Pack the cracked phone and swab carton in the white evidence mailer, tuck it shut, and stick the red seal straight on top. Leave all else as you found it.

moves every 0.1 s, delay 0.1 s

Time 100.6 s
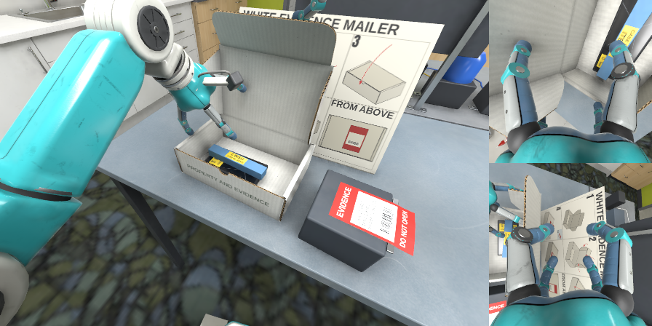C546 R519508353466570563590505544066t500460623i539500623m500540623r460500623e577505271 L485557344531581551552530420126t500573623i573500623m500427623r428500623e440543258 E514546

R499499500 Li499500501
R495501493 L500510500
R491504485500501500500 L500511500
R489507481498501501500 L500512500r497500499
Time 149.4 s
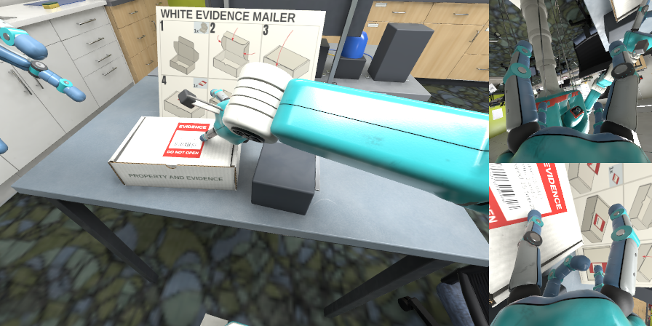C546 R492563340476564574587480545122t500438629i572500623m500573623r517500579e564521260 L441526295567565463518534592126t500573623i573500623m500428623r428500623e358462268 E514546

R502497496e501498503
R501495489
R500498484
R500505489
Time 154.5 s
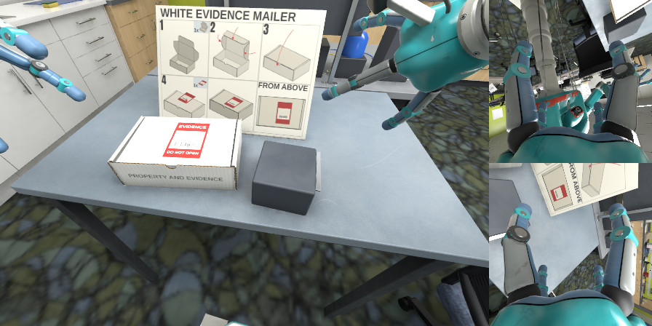C546 R547530322492565576593477529126t500427623i573500623m500573623r427500623e612514246 L440527296567565463518534592126t500573623i573500623m500428623r428500623e358462268 E514546

hold
hold
hold
hold
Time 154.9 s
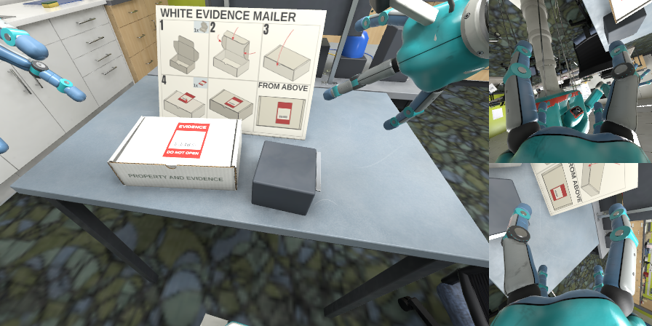C546 R548529322492565576593477529126t500427623i573500623m500573623r427500623e612514246 L440527296567565463518534592126t500573623i573500623m500428623r428500623e358463268 E514546

hold
hold
hold
hold
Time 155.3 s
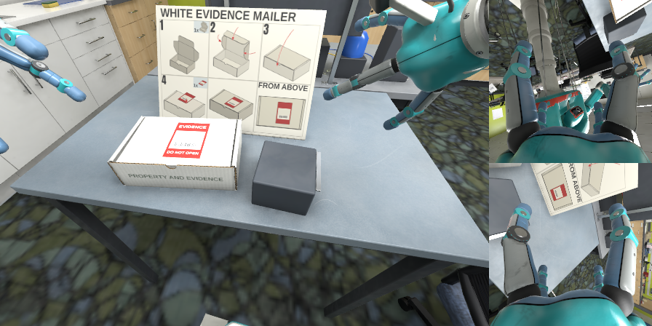C546 R548529322492565576593477529126t500427623i573500623m500573623r427500623e612514246 L440527296567565463518534592126t500573623i573500623m500428623r428500623e358463268 E514546

done
